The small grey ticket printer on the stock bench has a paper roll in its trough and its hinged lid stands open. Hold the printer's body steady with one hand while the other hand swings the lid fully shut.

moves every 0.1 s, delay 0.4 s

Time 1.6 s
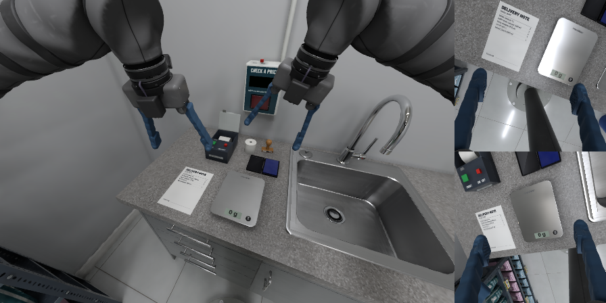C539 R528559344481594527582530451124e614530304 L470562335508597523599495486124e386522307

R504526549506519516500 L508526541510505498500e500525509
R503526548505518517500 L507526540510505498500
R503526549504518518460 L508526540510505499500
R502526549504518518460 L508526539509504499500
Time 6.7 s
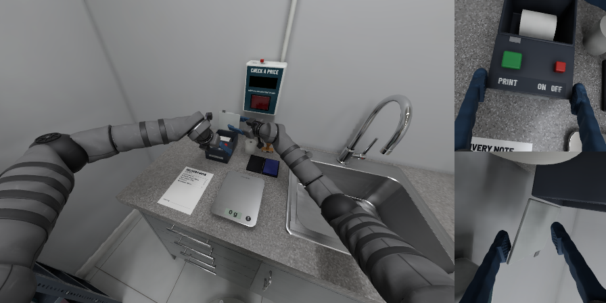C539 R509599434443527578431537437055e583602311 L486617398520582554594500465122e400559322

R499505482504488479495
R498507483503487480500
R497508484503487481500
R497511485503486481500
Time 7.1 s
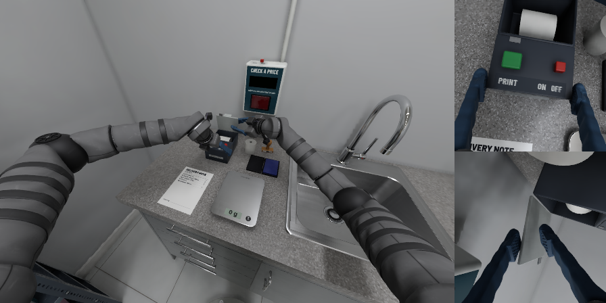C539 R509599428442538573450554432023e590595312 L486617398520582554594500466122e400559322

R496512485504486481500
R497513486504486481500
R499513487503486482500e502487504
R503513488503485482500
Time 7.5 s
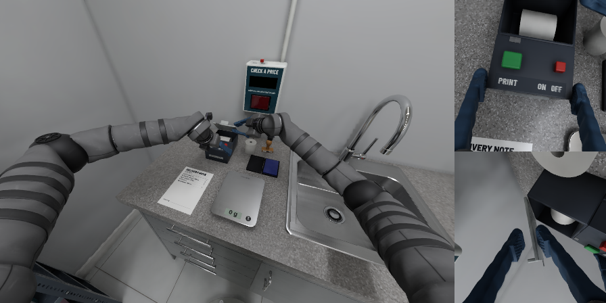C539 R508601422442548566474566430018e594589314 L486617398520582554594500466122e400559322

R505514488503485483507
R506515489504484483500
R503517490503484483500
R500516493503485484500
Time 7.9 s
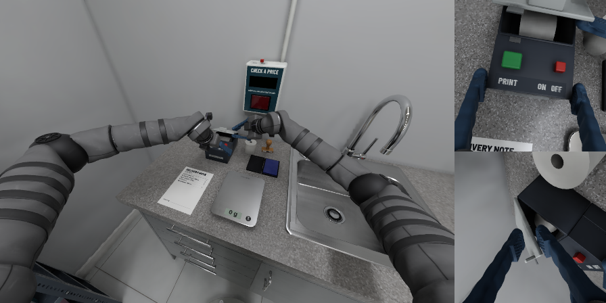C539 R507606418444558559501572431018e595584315 L486617398520582554594500466122e400559322

R498513496502487486500
R498509498502490490500
R498507499501493493500
hold
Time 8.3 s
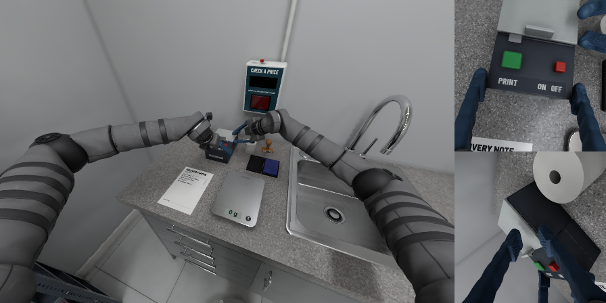C539 R509611414446566552528572437025e596580316 L486617398520582554594500466122e400559322

R499503500500498498500
hold
hold
hold
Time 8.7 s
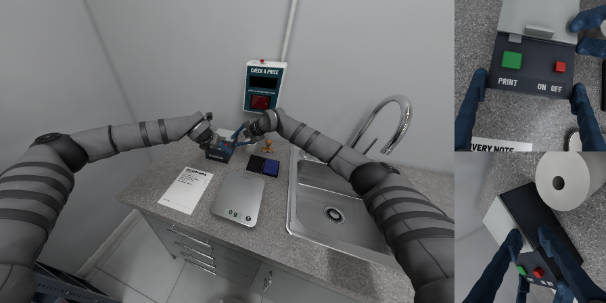C539 R508614413448571547543570443026e594577318 L486617398520582554594500466122e400559322

R501498498 L500500500500500500510
R504492495
R509481492
R513471489
R515465487 L499498499
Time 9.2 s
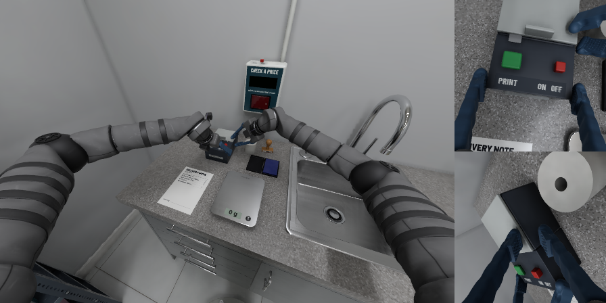C539 R508614413449572547545569444026e594577318 L486617398520582554594500466122e400559322

R516462485500500500540 L498495496
R517462484499500500540 L496484490
R517461484499500500540 L494474483
R517462485499499500540 L491461475
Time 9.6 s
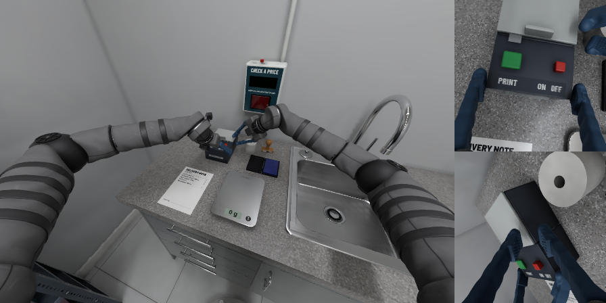C539 R512606410449572547545569443025e599573316 L486617398520582554594500466124e400559322

R516462485500499500540 L489453469
R515466487500500500540 L488449466
R513470488500500500540 L488450467
R510477491500500500527 L490459473
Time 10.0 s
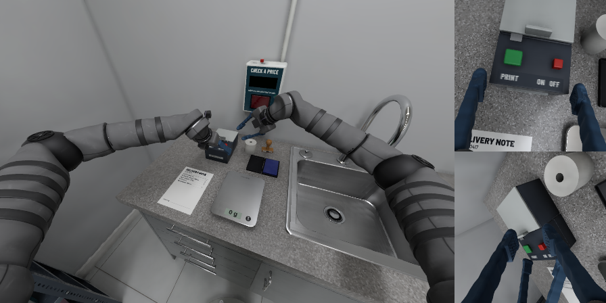C539 R517595405449572547544569443062e605566314 L484611394520582554594500466124e396554320

R507484494 L492469480
R504492497 L496482488
hold
R500499499 L499497498
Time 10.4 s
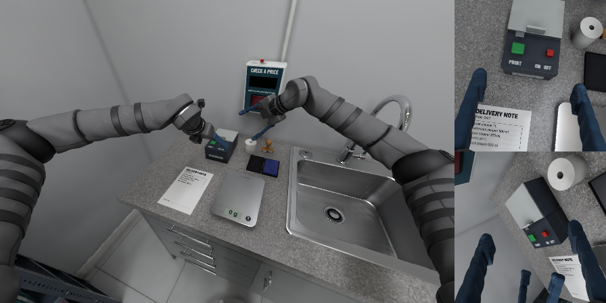C539 R522582400449572547545569443123e610561312 L480593382520581555594500466124e389544316

hold
hold
hold
hold
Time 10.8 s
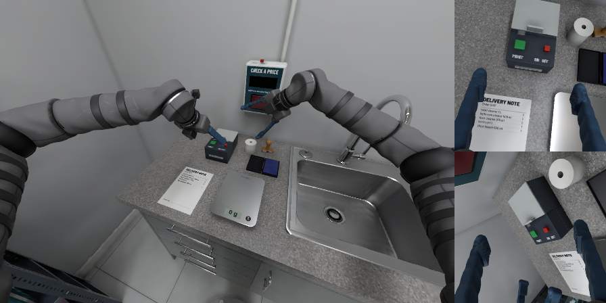C539 R523580400449572547545569443124e611560311 L479588379520582554594500466124e388541315

hold
hold
hold
hold
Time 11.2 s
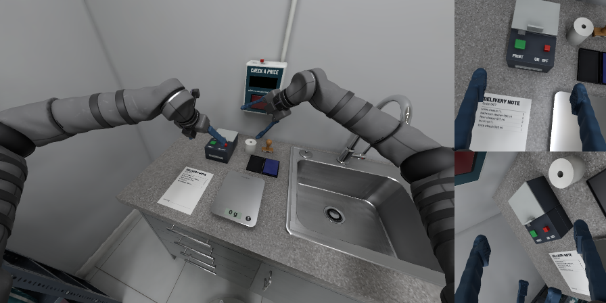C539 R523580399449572547545569443124e611560311 L479588379520582554594500466124e388541314

hold
hold
hold
hold
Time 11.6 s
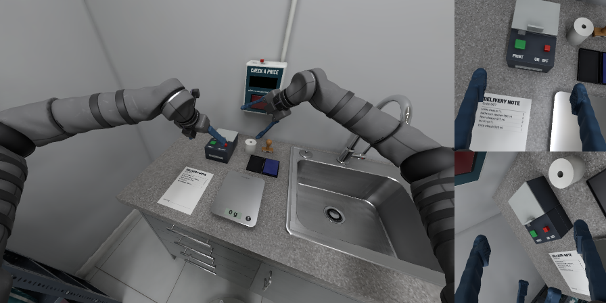C539 R523580399449572547545569443124e611560311 L479588379520582554594500466124e388541314

done
